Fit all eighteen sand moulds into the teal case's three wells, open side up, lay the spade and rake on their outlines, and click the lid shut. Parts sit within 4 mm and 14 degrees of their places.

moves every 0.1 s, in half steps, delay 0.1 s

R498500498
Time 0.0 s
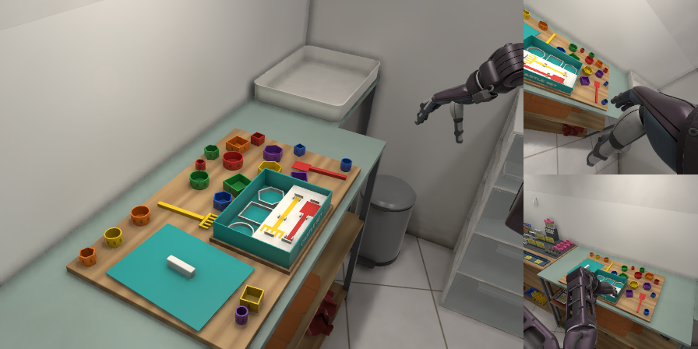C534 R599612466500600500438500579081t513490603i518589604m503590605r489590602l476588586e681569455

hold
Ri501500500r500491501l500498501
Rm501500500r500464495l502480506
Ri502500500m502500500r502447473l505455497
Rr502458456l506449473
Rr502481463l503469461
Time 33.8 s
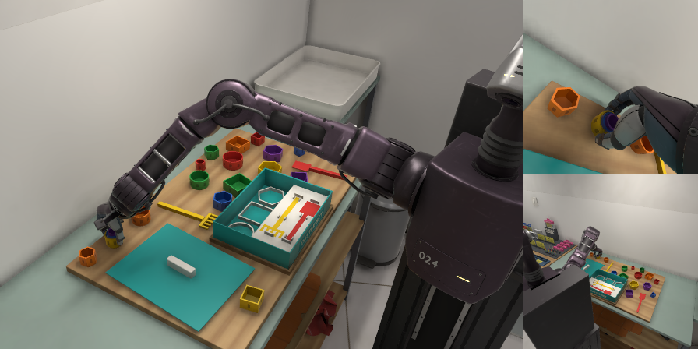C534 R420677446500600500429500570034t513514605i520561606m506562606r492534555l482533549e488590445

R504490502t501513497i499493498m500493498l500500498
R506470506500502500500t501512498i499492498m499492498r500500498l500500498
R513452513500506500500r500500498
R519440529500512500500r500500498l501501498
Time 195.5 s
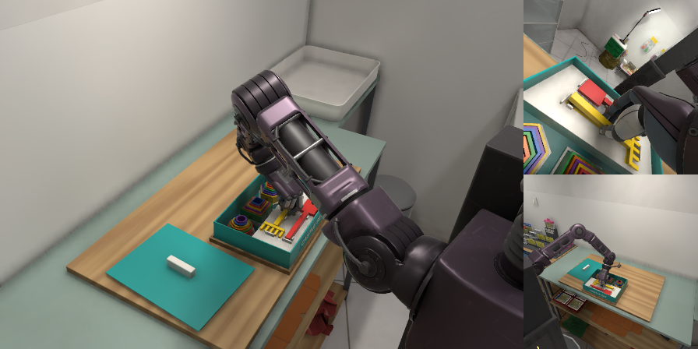C534 R521668464500600500586500450007t512527605i520547606m505547606r491536547l482535543e501579425

R500508496
R500512496
R500498498
hold
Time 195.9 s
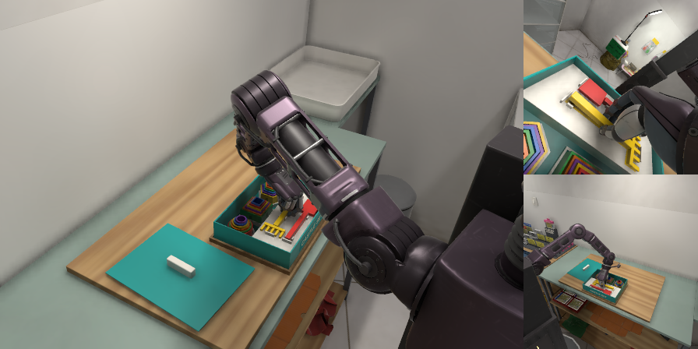C534 R521669464500600500587500451007t512527605i520547606m505547605r491536547l482535543e501579425

R500500496
hold
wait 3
R500498496500498500500
R498498496
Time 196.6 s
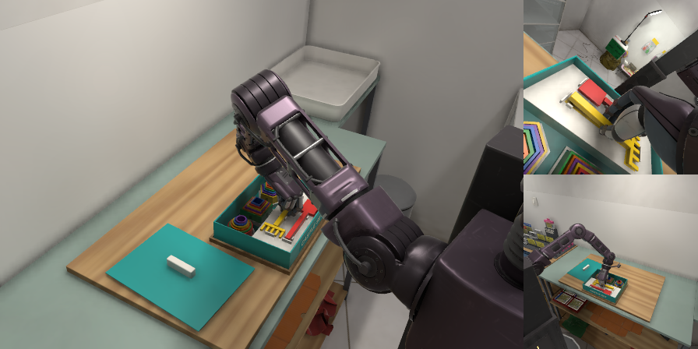C534 R521669464500600500587500451007t513527605i520547606m505547606r491536547l482535543e501579425

R498502496
R500508496
R500510496t500515496i499492497
hold
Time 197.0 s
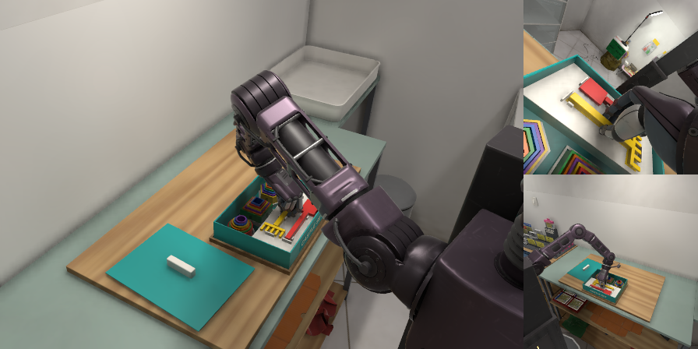C534 R521669464500600500587500451007t513527605i520547606m505547606r491536547l482535543e501579425

hold
R500500498
hold
hold
R500500496
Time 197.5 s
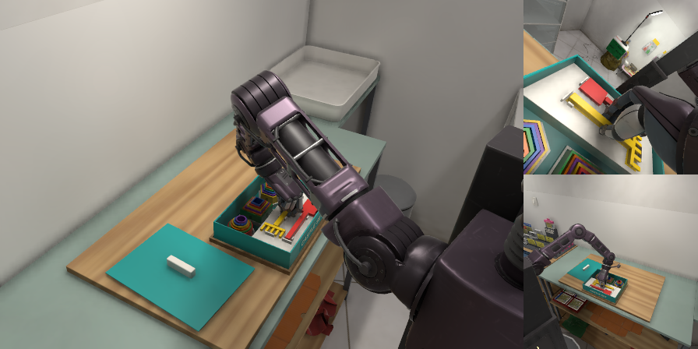C534 R521669464500600500587500451007t513527606i521547606m505547606r491536547l482535543e501579425

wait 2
Rt500508498i499496499m500497499
Rt500501500i499500500m500499500
Rt500498500i500502500m500502500
Rt500496500i500504500m500504500
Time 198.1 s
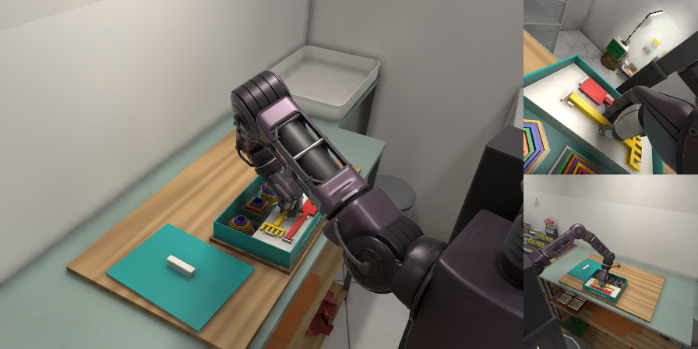C534 R521669464500600500587500451009t513526606i520548606m505548606r491536547l482535543e501579425

Rt500493499i501510500m500508499r500500501l500500501
Ri500507499r501497503l501498502
Rt500496499m500504500r500499504l500499504
Rt500500499i499502499m500501500r500498504l500499503
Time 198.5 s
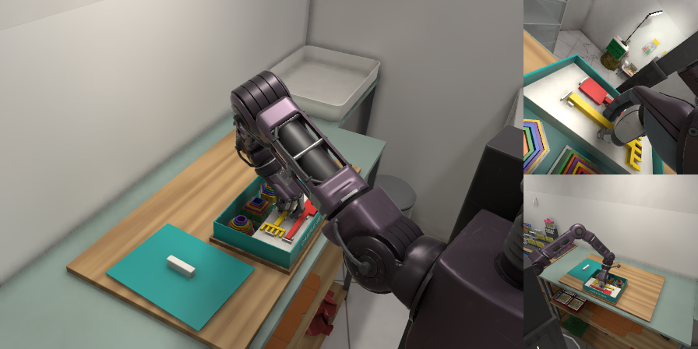C534 R521669464500600500587500451022t513520605i521555606m505555605r492534549l482533544e501579425

R500490498t500502500i499500500r500500505
R500472496t500503500l500500501
R500456496i500499500l500500501
R500450498r500500501l500500501
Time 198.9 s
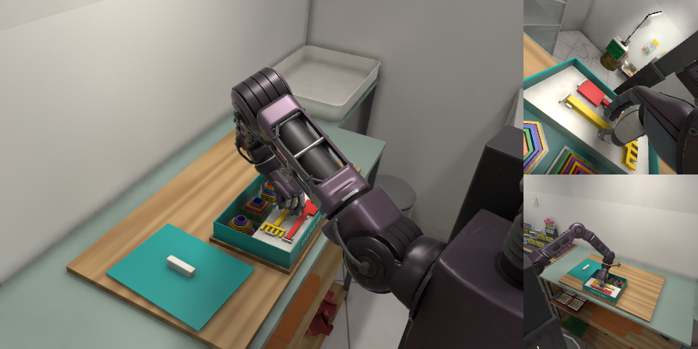C534 R521666464500600500587500451021t513522604i520556605m505555605r492534554l482533547e501578424

R500456498r500500501l500500501
R500470498l501500501
R500484496l501500501
Rl500500501
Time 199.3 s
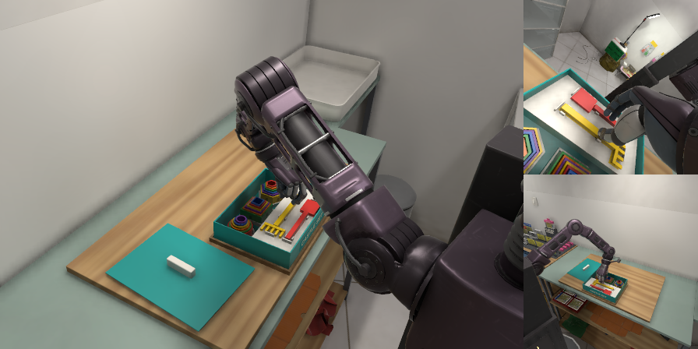C534 R521658464500600500587500451020t513523604i520555605m505555605r492534555l482533548e502572422

Rl500500501
R502498498l500500501
hold
R496498496502498500500t500496500i500504500m500504500
R477502481502484500500
R454504466500466500500
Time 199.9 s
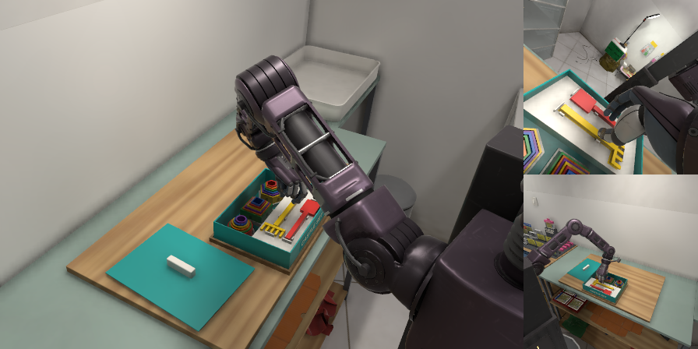C534 R521658464500600500588500452021t513522604i520556605m505556605r492534555l482533550e502571422

R429506447500448500500
R413508438500436500500
R405510432500430500500
R405512430500430500500
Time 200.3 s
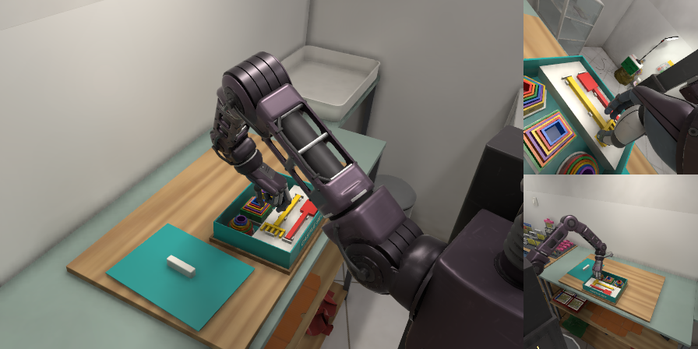C534 R507659455500600501599500484027t513519604i520559605m505559605r492534555l482533550e497567413

R405512430500430502500
R405510432500430502500
R407512432498432502500
R409514434498432500500
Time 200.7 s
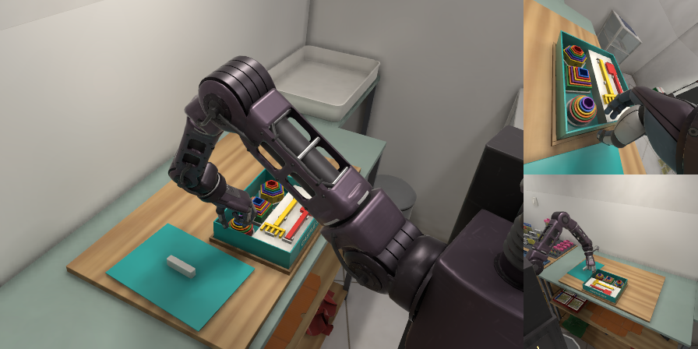C534 R487662441500600501594500534027t513519604i520559605m505559605r492534555l482533550e490564400

R413516440500436500500e471510445
R423514446500444502500e474512451
R442512457498458502500e482510465
R459508470498468502500e489508478
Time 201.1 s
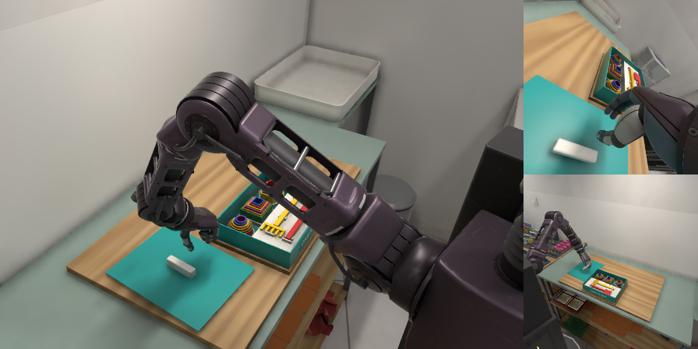C534 R469665429500600501569499572027t513519604i520559605m505559605r492534555l482533550e484566389

R475504483500480502500
R487500489500490502500
R496500494500496500500
R500500498500498500500
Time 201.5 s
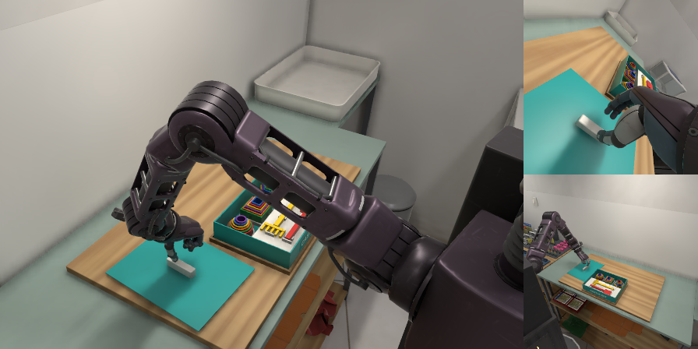C534 R462666424499600500556500583027t513519604i520559605m505559605r492534555l482533550e482567385

hold
hold
hold
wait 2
R500524498
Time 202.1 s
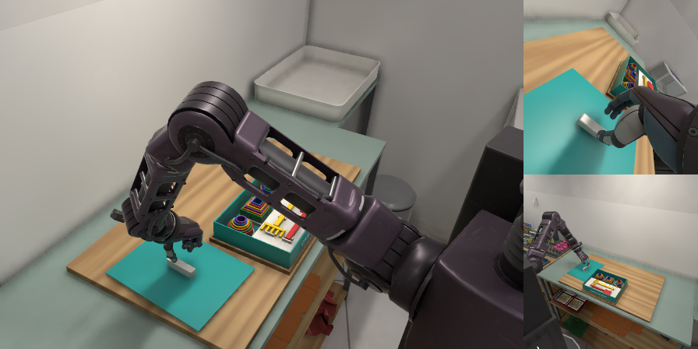C534 R462667424499600500555500583027t513519604i520559605m505559605r492534555l482533550e482567385

R500546498
R500552498
R500540500498500500500
R504522500
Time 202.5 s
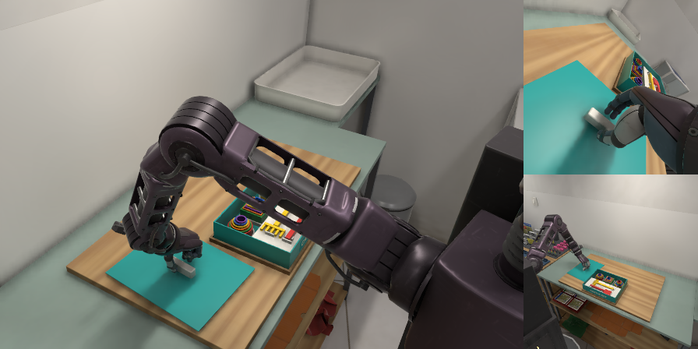C534 R461675424500600500556500583027t513519604i520559605m505559605r492534555l482533550e479573385

R504508498500500500500
R502500498
hold
hold
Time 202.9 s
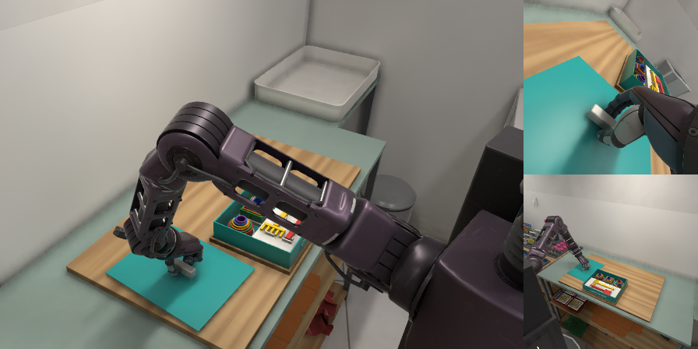C534 R462677424500600500555500583027t513519604i520559605m505559605r492534555l482533550e478575386

hold
Rt500505500i500495500m500495500
hold
Rt500505500i500495500m500495500
Rt500504500i500495500m500495500
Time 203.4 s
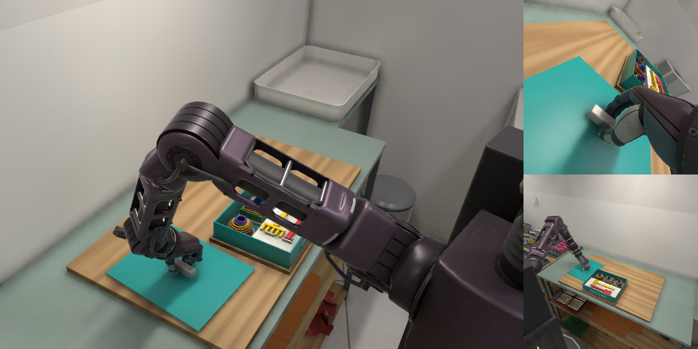C534 R462677424500600500556500583019t513523604i520555605m505555605r492534555l482533550e478575386

Rt500504500i500495500m500495500
Rt500504500i500495500m500495500
Rt500503499i500498499m500498499
Rt501511496i499496498m500496497r500500498l500500499
Rt502519493i498492497m499492496l500500498
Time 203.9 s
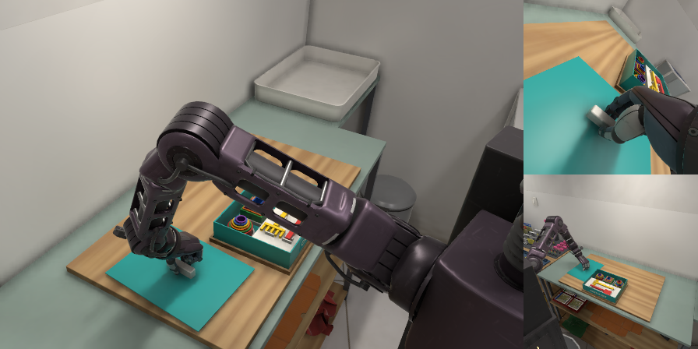C534 R462677424500600500556500583013t513525605i520551605m505551606r492534555l482533550e478575386

Rt502521492i498491497m499491496r500500497l501500498
R502494500i498490497l501501498
R502474500t502519493m500490496r500500498l501501498
R502450498r500500498l500500498
R502424498i499490496r500500498l500500498
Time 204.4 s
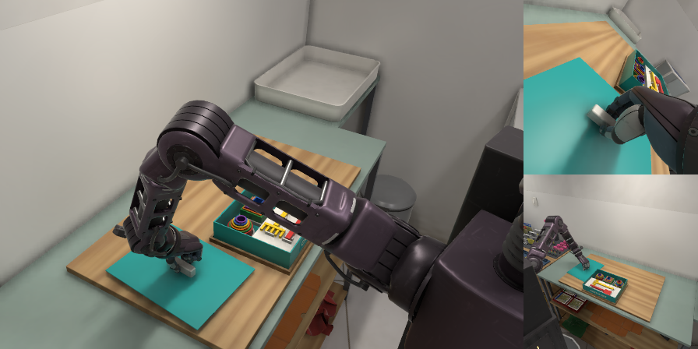C534 R462675424500600500556500583011t513527604i519551605m505551605r492534552l483534547e479574386

R504410500500502500500
R512428505500508500500r500500498l500500498
R521458513500514500500
R531482525500524500500e509494514
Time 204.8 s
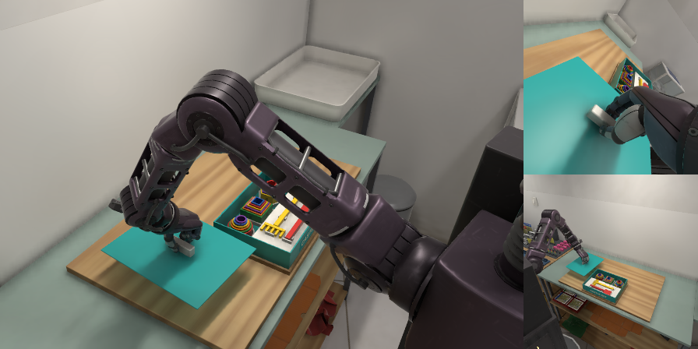C534 R462660425500600500557501582011t513527604i520550605m506550605r492534550l482534545e486562386

R540494532500534500500r500501498l500501499
R548498536500538498500
R550498538500538498500
R550498538502538500500
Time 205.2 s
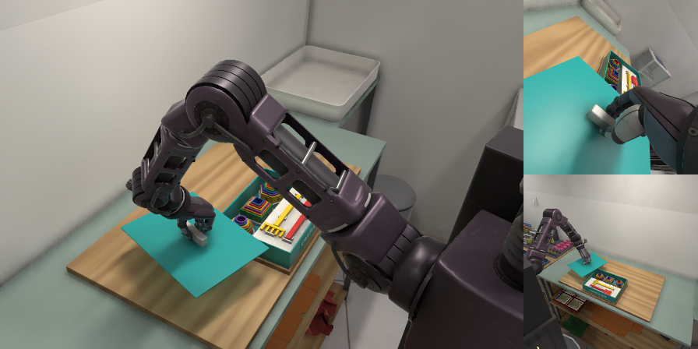C534 R470658431500600499574501567011t513527604i520550605m506550605r492535548l482535543e488561390

R548498536502538500500r499501499
R548498536500538500500
R548498536500538500500
R548498536502540500500
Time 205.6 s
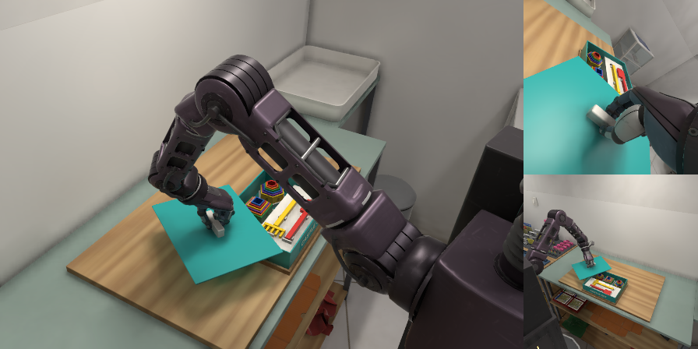C534 R480658439500600500590500545011t513527604i520550605m506550605r491536547l482535543e491562397

R550498536502540500500
R548498536500538500500
R548498536500538498500
R548498538500538498500
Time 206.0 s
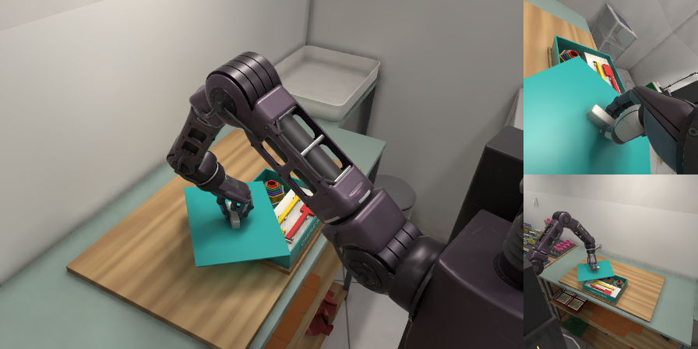C534 R490658447499600500598501518011t513527604i520550605m506550605r491536547l482535543e493564405

R548498536500538500500
R548498536502538500500
R548498536502538500500
R548498536502538500500
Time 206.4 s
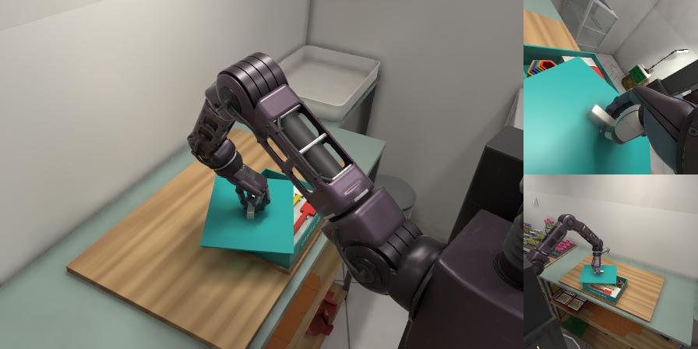C534 R500658455500600500599500490011t513527604i520550605m506550605r491536547l482535543e497567412

R546498534500536500500
R541498530500534500500
R535498526500528500500
R527500519502522498500
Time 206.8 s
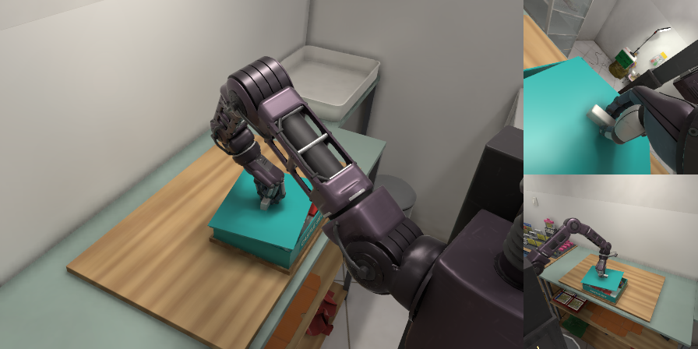C534 R509658462499600500593500464011t513527604i520550605m506550605r491536547l482535543e500571419

R519502513502516498500e499522514
R512504507502510500500e496518510
R508504502500504500500
R504502498500502500500
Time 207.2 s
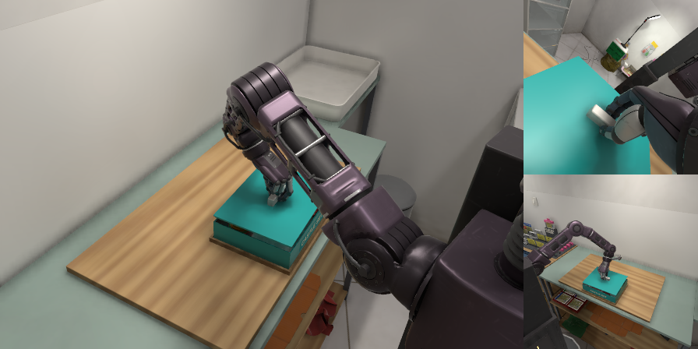C534 R514659466500600500588500452011t513527604i520550605m506550605r491536547l482535543e501575422

R502500498
hold
hold
hold
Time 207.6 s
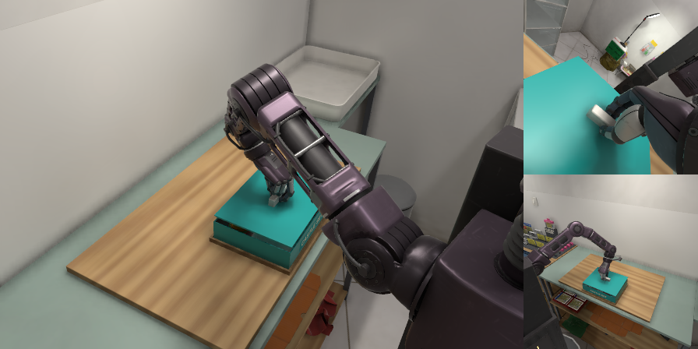C534 R514659466500600500587500451011t513527604i520550605m506550605r491536547l482535543e501575423

hold
hold
R500500496
R498504496498502500500
R498506494496502500500
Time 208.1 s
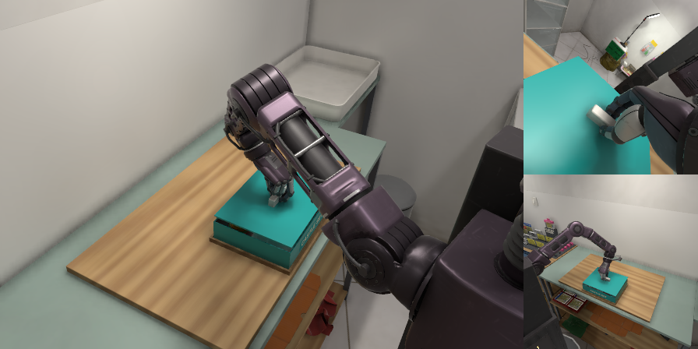C534 R514660466500600500587500451011t513527604i520550605m506550605r491536547l482535543e501576423

R500508496
R500510496
R500510496
R500510496
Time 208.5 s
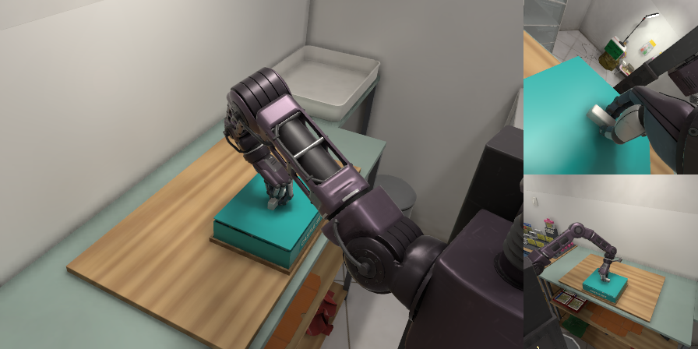C534 R514662466500600498587499451011t513527604i520550605m506550605r491536547l482535543e500577424

R500510498
hold
R500504498
hold
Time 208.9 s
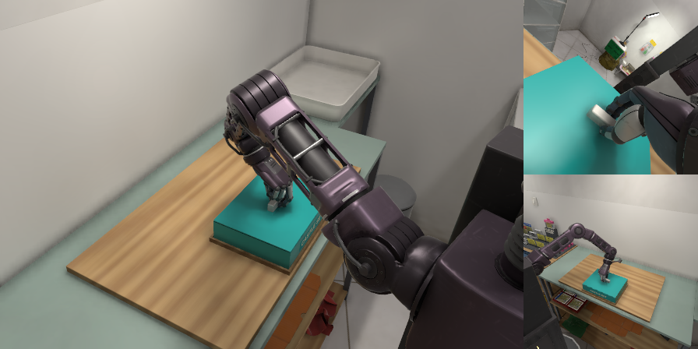C534 R514663466500600498587499451011t513527604i520550605m506550605r491536547l482535543e500579424

hold
R500506498
R500510498
R500514496
R500518496
R500522496500500500500t503520493i499492498r500501500
R498528498t502520493i498491497
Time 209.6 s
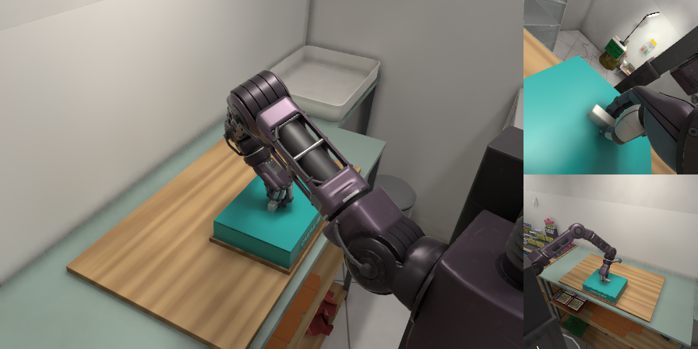C534 R514664466500600499587500451010t513527604i520550605m506550605r491536547l482535543e500579424

R498532498500500500500
R498536498
R498540496
R498502502
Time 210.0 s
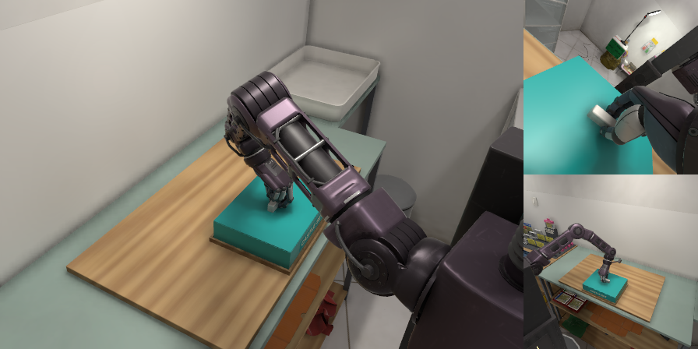C534 R514664466500600501587501451010t512527604i519550605m506550604r491536547l482535543e500579425

R498500500
hold
hold
hold
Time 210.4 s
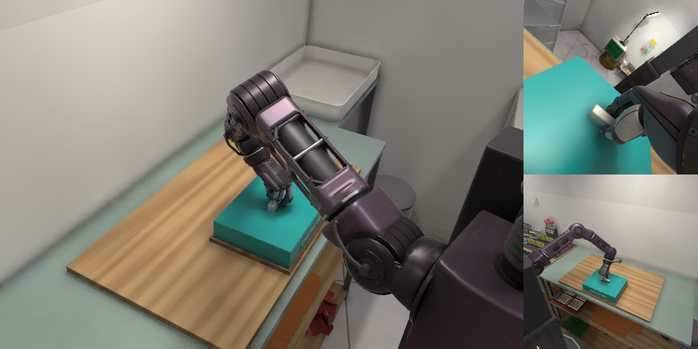C534 R514664466500600499587500451011t512527604i519550605m506551605r491536547l482535543e500579424

R500504500
R500498498
hold
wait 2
R500498498
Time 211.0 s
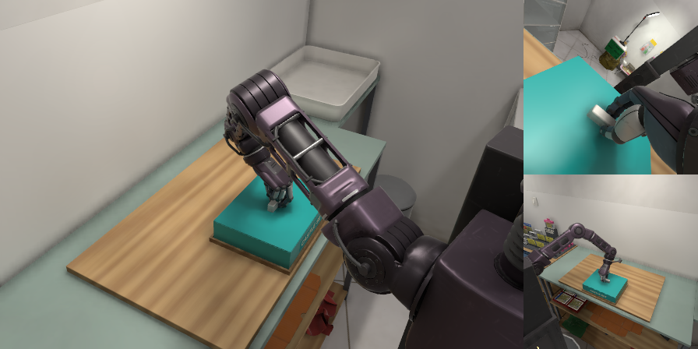C534 R514663466500600499587500451011t512527604i519550605m506551605r491536547l482535543e500578424

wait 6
Rt503519493m499489495
Rt502518494m499490495
Rt501509498i500495499m499495498
Rt500499500i500501500m500501500
Rt500498500i500502500m500502500
Rt500496500i500504500m501504500
Rt500493500i500508500m500508500r500499502l500500501
Rt500494500r500498503l500499503
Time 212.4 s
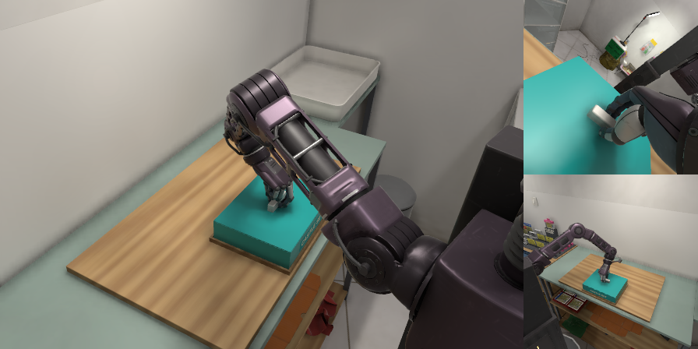C534 R514663466500600499587500451018t512524604i520554605m506554605r491536547l482535543e500578424

Ri500504500r500498505l501498503
Rt500499500m500501500r500500504l501499504
Rr500500502l500500503
Rr500500502
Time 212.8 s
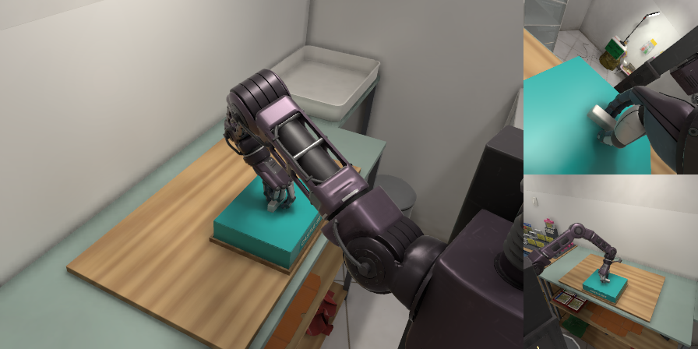C534 R514663466500600499587500451028t512519604i520560605m506560606r491535552l482533547e500578424

R500490496l500500501
R500474496r500500502l500500501
R500448496
R502424496
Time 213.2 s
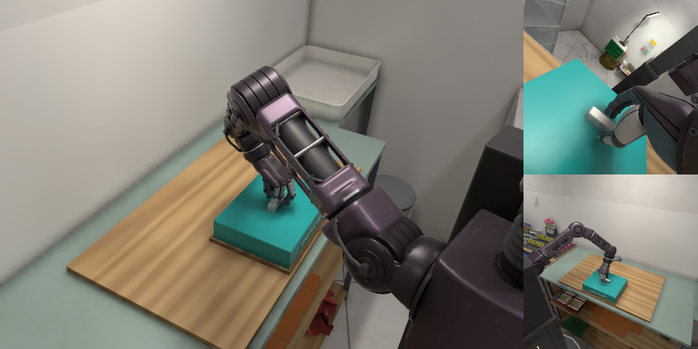C534 R514660466500600499587500451028t512519604i520560605m506560606r492534554l482533549e501577423

R502418496r500500501l501500501
R504430498e485480471
R502454500502500500500r500499501e467502472
Re477508483
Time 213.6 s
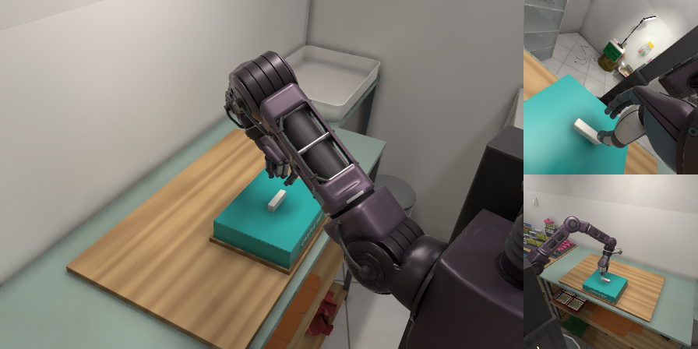C534 R515645466500600500587500451028t512519604i520560605m506560606r492534555l482533550e501569419

hold
hold
hold
hold
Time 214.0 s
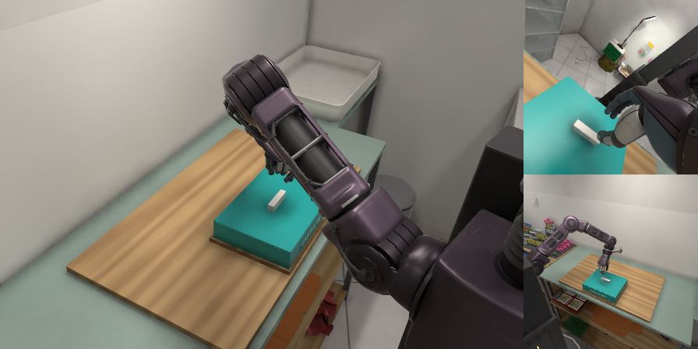C534 R514644466500600500587500451028t512519604i520560605m506560606r492534556l482533550e498569416

hold
hold
hold
hold
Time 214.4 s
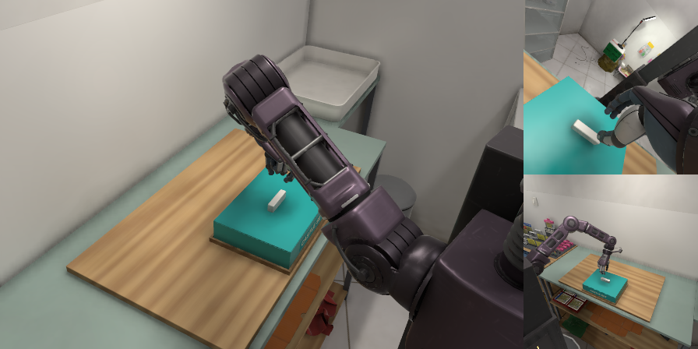C534 R514644466500600500587500451028t512519604i520560605m506560606r492534556l482533550e498569416

hold
hold
hold
hold
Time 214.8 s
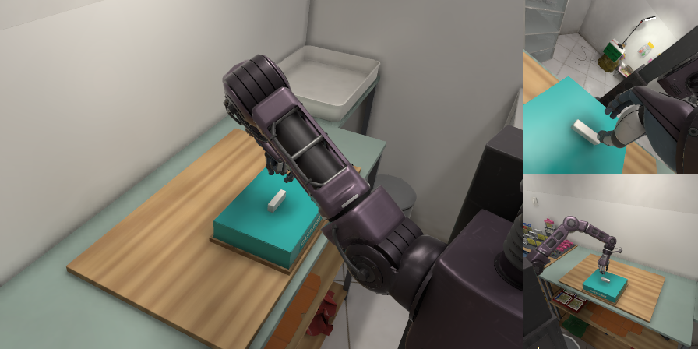C534 R514644466500600500587500451028t512519604i520560605m506560606r492534556l482533550e498569416

done
